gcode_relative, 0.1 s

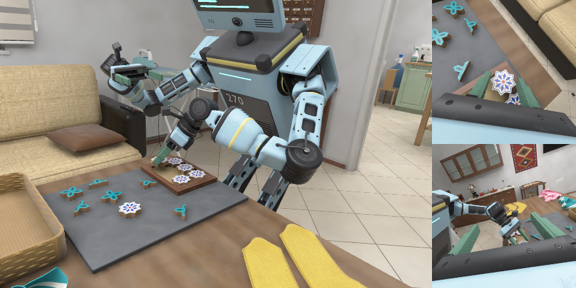R 506 -79 283, -8 99 -7, 100 7 -6, 110. L 530 56 64, 47 -44 -77, -68 -73 0, 56. Base. Camera 975 820 442, -62 -70 -35, -76 65 6

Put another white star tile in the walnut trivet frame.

T2 G91 G1 X-0.2 Y-0.5 Z-2.6 A0.0 B0.0 C0.0 S52.6
